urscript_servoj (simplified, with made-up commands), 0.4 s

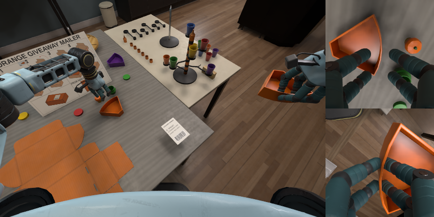R joints 73 86 -52 121 100 -109 42, 364 -358 349, 1 0 -100, 99 -11 1, 0, tips 19 -4 130, 19 9 130, -19 6 130, -19 -6 130. L joints 76 42 -92 65 85 -76 -101, 564 313 104, -1 0 -100, 57 82 0, 23, tips 19 20 131, 19 -20 131, -19 -20 131, -19 20 131. Torso joints 741. Base. Head 0 57. Camera 120 4 658, 55 0 -84, 0 -100 0
right: servoj([1.2755, 1.5018, -0.9000, 2.1052, 1.7537, -1.8946, 0.7340])
right: rq_move(255)
right: set_thumb([0.019, -0.004, 0.130])
right: set_index([0.019, 0.009, 0.130])
right: set_middle([-0.019, 0.006, 0.130])
right: set_ring([-0.019, -0.006, 0.130])
left: servoj([1.3218, 0.7384, -1.5980, 1.1334, 1.4808, -1.3245, -1.7656])
left: rq_move(202)
left: set_thumb([0.019, 0.020, 0.131])
left: set_index([0.019, -0.020, 0.131])
left: set_middle([-0.019, -0.020, 0.131])
left: set_ring([-0.019, 0.020, 0.131])
set_torso([0.741])
set_base([0.000, 0.000, 0.0000])
set_head([-0.0014, 0.9939])

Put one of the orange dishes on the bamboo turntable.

right: set_thumb([0.019, 0.024, 0.110])
right: set_index([0.019, -0.033, 0.095])
right: set_middle([-0.019, -0.036, 0.090])
right: set_ring([-0.019, 0.033, 0.095])
left: servoj([1.2828, 0.7074, -1.6015, 1.0792, 1.4740, -1.2835, -1.7852])
left: set_thumb([0.019, 0.019, 0.132])
left: set_index([0.019, -0.019, 0.131])
set_head([-0.0030, 0.9938])
